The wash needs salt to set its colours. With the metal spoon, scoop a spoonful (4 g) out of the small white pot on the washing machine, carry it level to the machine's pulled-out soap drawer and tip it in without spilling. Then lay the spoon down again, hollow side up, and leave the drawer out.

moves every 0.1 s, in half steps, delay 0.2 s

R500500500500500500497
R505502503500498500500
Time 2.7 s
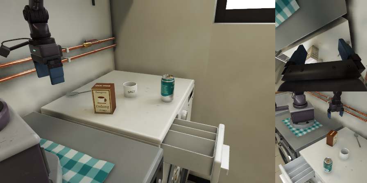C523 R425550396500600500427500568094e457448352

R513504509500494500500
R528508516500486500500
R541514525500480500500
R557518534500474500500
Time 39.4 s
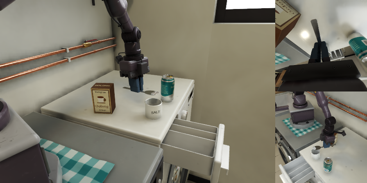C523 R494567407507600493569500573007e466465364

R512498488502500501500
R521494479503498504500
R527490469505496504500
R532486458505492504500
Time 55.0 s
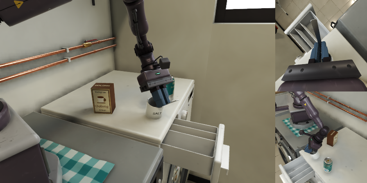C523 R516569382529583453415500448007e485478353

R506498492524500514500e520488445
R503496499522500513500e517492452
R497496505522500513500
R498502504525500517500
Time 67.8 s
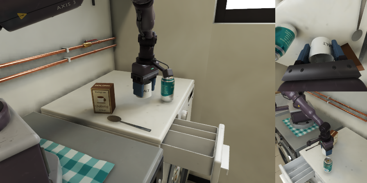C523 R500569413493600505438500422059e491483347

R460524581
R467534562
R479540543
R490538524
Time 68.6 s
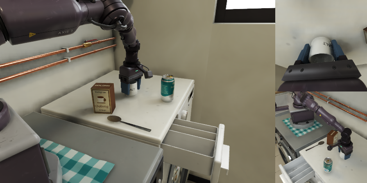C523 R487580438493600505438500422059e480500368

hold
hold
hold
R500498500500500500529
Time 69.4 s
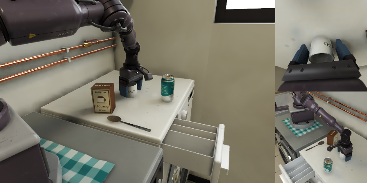C523 R487581438493600505438500422088e480501368

hold
R500488500
R500474500
R500456500
R500440500
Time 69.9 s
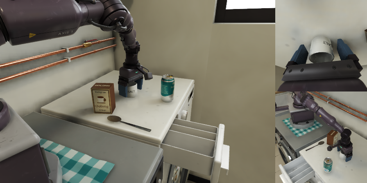C523 R487580438493600505438500422088e480500368

R500426500
R500418500
R500416500e501460485
R500422500
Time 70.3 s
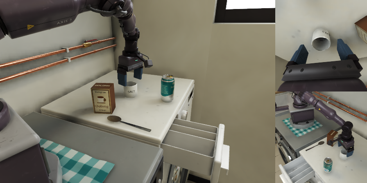C523 R487566438494600505438500422088e480492366

R500440500
R500460500
R502480501
hold
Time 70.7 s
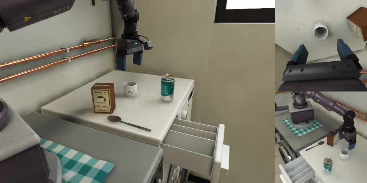C523 R487552438494600505438500422088e480484363

hold
hold
hold
hold
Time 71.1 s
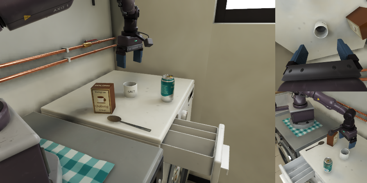C523 R487550438493600505438500422088e480483363

hold
hold
hold
hold
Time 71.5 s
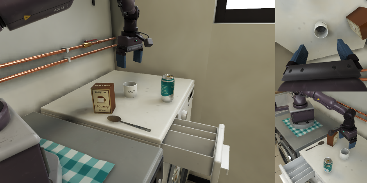C523 R487550438493600505438500422088e480483363

hold
hold
hold
hold
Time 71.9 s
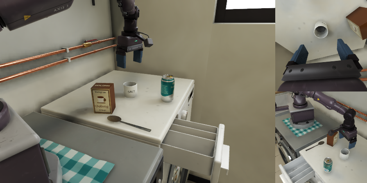C523 R487550438493600505438500422088e480483363

done
